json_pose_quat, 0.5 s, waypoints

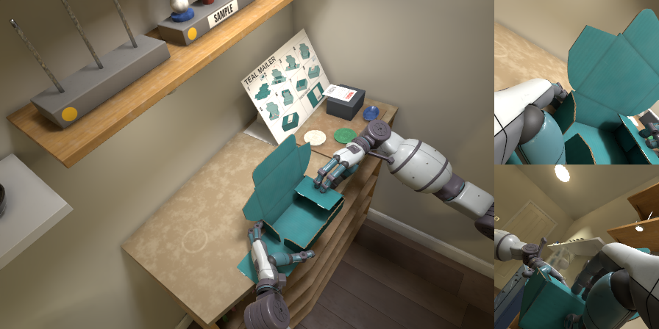R 695 -99 924, 14 78 -61, 4 61 79, 33, tips 22 34 152, 30 88 154, 6 88 155. L 692 100 891, 2 -94 -35, -100 -3 4, 119, tips 21 29 143, 30 -146 142, 6 -148 142. Base. Camera 381 412 1722, 54 -39 -74, -70 -70 -14
{"right": {"position": [0.695, -0.099, 0.924], "rotation": [0.052, 0.049, 0.896, 0.438], "gripper": 0.033, "thumb": [0.022, 0.034, 0.152], "index": [0.030, 0.088, 0.154], "middle": [0.006, 0.088, 0.155]}, "left": {"position": [0.692, 0.100, 0.891], "rotation": [0.409, 0.597, -0.563, 0.399], "gripper": 0.119, "thumb": [0.021, 0.029, 0.143], "index": [0.030, -0.146, 0.142], "middle": [0.006, -0.148, 0.142]}, "base": [0.000, 0.000, 0.000]}

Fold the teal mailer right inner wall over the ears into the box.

{"right": {"position": [0.695, -0.092, 0.911], "rotation": [0.055, 0.032, 0.960, 0.271], "gripper": 0.031, "thumb": [0.022, 0.033, 0.152], "index": [0.030, 0.085, 0.154], "middle": [0.006, 0.085, 0.154]}, "left": {"rotation": [0.410, 0.597, -0.563, 0.399], "thumb": [0.021, 0.028, 0.143], "index": [0.030, -0.143, 0.144], "middle": [0.006, -0.146, 0.143]}}
